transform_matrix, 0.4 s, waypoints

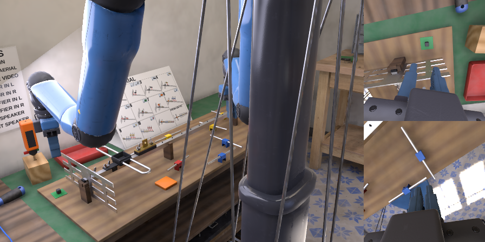R 315 -430 170, 0 0 -100, -42 -91 0, 9. L 568 174 174, 0 0 -100, 93 -36 0, 28. Base. Camera -420 582 666, 65 -65 -38, -72 -69 -4
right matrix: 0.905 -0.425 0.003 0.315 -0.425 -0.905 0.000 -0.430 0.003 -0.002 -1.000 0.170; gripper: 0.009
left matrix: 0.365 0.931 -0.002 0.568 0.931 -0.365 -0.001 0.174 -0.002 -0.001 -1.000 0.174; gripper: 0.028
base: 0.000 0.000 0.000

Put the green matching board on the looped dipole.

right matrix: 0.906 -0.424 0.000 0.314 -0.424 -0.906 0.000 -0.431 0.000 0.000 -1.000 0.170
left matrix: 0.093 0.996 0.002 0.577 0.996 -0.093 -0.002 0.187 -0.002 0.002 -1.000 0.067
